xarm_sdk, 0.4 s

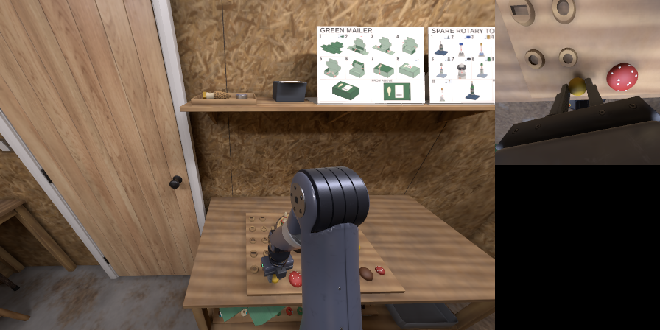R 383 39 52, -1 0 -100, 25 -97 0, 32. Base. Camera 32 153 760, 87 -1 -49, -1 -100 0
arm.set_servo_cartesian([383.3, 38.7, 51.6, -179.8, 0.3, 14.6])
arm.set_gripper_position(248)
base.move(0.0, 0.0, 0.0)

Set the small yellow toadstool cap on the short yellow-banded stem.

arm.set_servo_cartesian([435.7, -17.4, 108.6, -180.1, 0.4, 1.4])
arm.set_gripper_position(0)
base.move(-0.2, 0.2, 0.0)
